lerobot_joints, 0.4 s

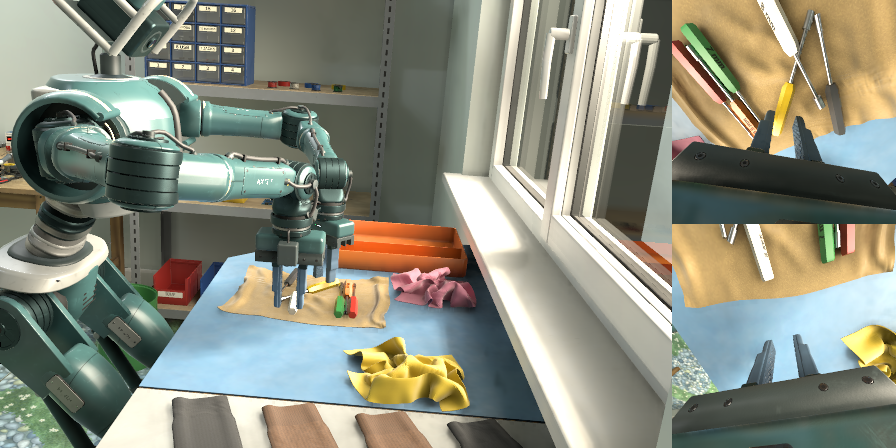R joints 97 51 -104 115 90 -79 -27, 409 -201 806, 1 1 -100, 100 0 1, 27. L joints 88 18 -98 92 87 -81 -57, 451 25 774, 0 0 -100, -75 67 0, 27. Torso joints 268. Base. Camera 541 -1229 1242, -6 96 -28, 100 7 6
{"right_j1.pos": 97.4, "right_j2.pos": 51.3, "right_j3.pos": -104.5, "right_j4.pos": 115.3, "right_j5.pos": 90.5, "right_j6.pos": -79.4, "right_j7.pos": -26.5, "right_grip.pos": 24, "left_j1.pos": 87.5, "left_j2.pos": 17.9, "left_j3.pos": -98.0, "left_j4.pos": 91.9, "left_j5.pos": 87.2, "left_j6.pos": -81.1, "left_j7.pos": -57.4, "left_grip.pos": 24, "t1.pos": 268.2, "forward.pos": 0.0, "left.pos": 0.0, "turn_left.pos": 0.0}

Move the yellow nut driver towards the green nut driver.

{"right_j1.pos": 97.4, "right_j2.pos": 51.3, "right_j3.pos": -104.5, "right_j4.pos": 115.3, "right_j5.pos": 90.5, "right_j6.pos": -79.4, "right_j7.pos": -26.5, "right_grip.pos": 24, "left_j1.pos": 86.0, "left_j2.pos": 16.8, "left_j3.pos": -98.7, "left_j4.pos": 90.8, "left_j5.pos": 85.8, "left_j6.pos": -79.9, "left_j7.pos": -58.2, "left_grip.pos": 24, "t1.pos": 268.2, "forward.pos": -0.2, "left.pos": 0.1, "turn_left.pos": 0.0}
